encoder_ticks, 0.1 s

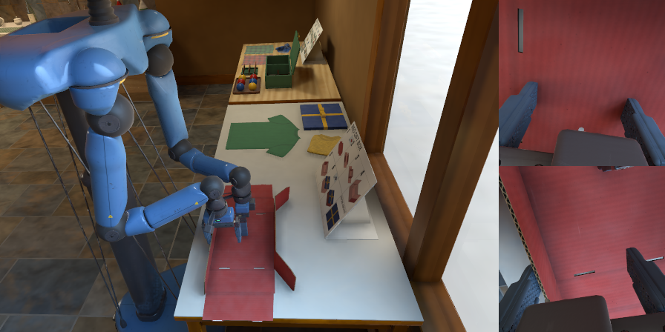R joints -19 -20 128 -1 -104 -72, 305 -142 87, 6 1 -100, 100 0 6, 94. L joints -37 -1 97 0 -96 37, 361 7 15, 1 0 -100, 0 -100 0, 94. Torso joints 718. Base. Camera 493 -1000 974, -8 82 -56, 100 5 -6
1835,1819,3501,2039,864,1233,94,1632,2036,3157,2046,953,2466,94,718,0,0,2048

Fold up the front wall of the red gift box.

1851,1861,3457,2042,844,1218,94,1633,2034,3144,2048,964,2462,94,718,0,0,2048
